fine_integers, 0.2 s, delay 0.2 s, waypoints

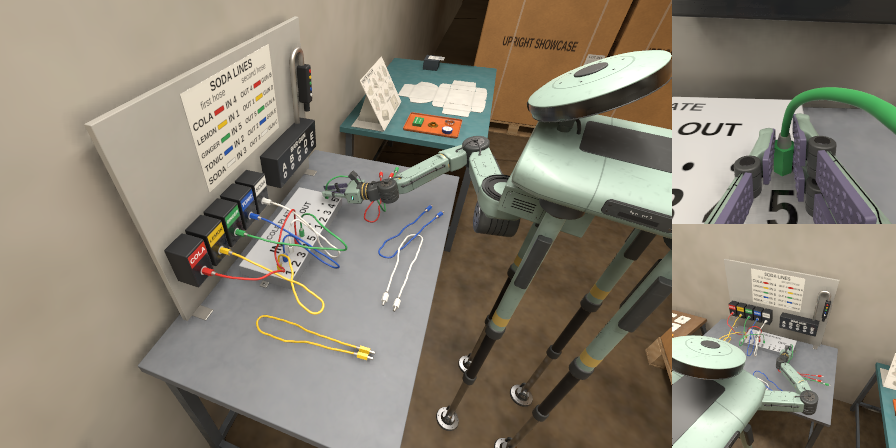R 823 8 76, 94 19 -27, 21 -98 3, 14. Base. Camera 170 938 915, 41 -62 -66, -84 -55 -1
82340,783,7596,-24046,-2784,-18364,1432,0,0,0

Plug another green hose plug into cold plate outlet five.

82230,725,7684,-23583,-2638,-18845,19,3,-2,-4
